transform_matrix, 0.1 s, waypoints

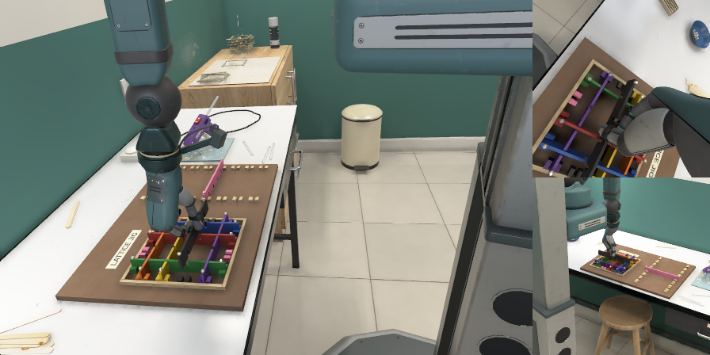R 412 144 830, 12 -56 -82, 2 83 -56, 0, tips 37 46 120, 21 49 121, 6 40 64. Base. Camera 38 565 1219, 39 -78 -50, -91 -40 -8
matrix: -0.992 0.019 0.124 0.412 -0.054 0.829 -0.557 0.144 -0.113 -0.559 -0.821 0.830; gripper: 0.000; thumb: 0.037 0.046 0.120; index: 0.021 0.049 0.121; middle: 0.006 0.040 0.064
base: 0.000 0.000 0.000

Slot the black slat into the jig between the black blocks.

matrix: -0.992 0.019 0.123 0.412 -0.053 0.828 -0.558 0.144 -0.112 -0.560 -0.821 0.829; thumb: 0.036 0.046 0.121; index: 0.021 0.048 0.121
